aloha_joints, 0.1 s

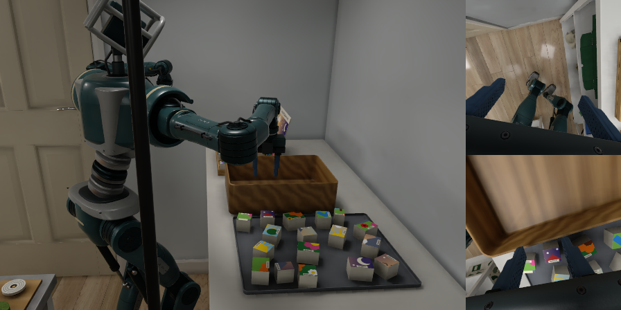R joints 83 99 -79 130 -87 92 -13, 290 -399 151, 1 0 -100, 70 -71 1, 54. L joints 101 65 -91 121 -81 96 -99, 379 263 191, 0 -1 -100, 42 -91 0, 110. Torso joints 402. Base. Camera -568 -1120 630, 66 67 -35, 71 -70 1
[1.770, 1.129, -1.587, 2.104, -1.407, 1.667, -1.725, 1.00, 1.452, 1.722, -1.378, 2.269, -1.514, 1.614, -0.231, 0.49, 0.402, 0.000, 0.000, 0.000]

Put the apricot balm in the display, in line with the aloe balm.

[1.771, 1.129, -1.586, 2.103, -1.406, 1.668, -1.725, 1.00, 1.450, 1.899, -1.432, 2.265, -1.530, 1.561, -0.404, 0.49, 0.401, 0.000, 0.000, 0.000]
